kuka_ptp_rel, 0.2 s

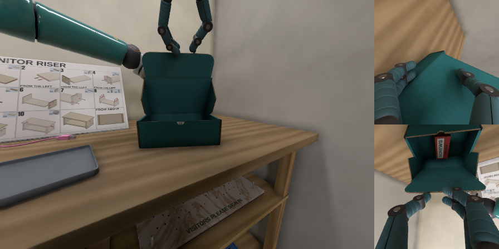R joints 144 50 -83 117 75 -90 7, 518 -14 251, 71 -3 -70, 0 100 -4, 21, tips 0 -20 145, 12 19 147, -12 19 147. L joints 115 47 -84 62 -37 58 -94, 640 -18 105, -2 -75 -66, -45 -58 68, 82, tips 0 50 146, 12 -49 147, -12 -50 147. Torso joints 381. Base. Head -3 13. Camera 188 -4 136, 97 -5 -23, -5 -100 0

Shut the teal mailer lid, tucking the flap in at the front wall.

R: PTP_REL {A1 -0.47, A2 -0.14, A3 -0.53, A4 1.78, A5 -1.58, A6 -0.20, A7 1.97}
R: GRIP(21.9)
L: PTP_REL {A1 0.01, A2 0.23, A3 -0.02, A4 0.37, A5 -0.13, A6 -0.38, A7 0.08}
L: GRIP(81.2)
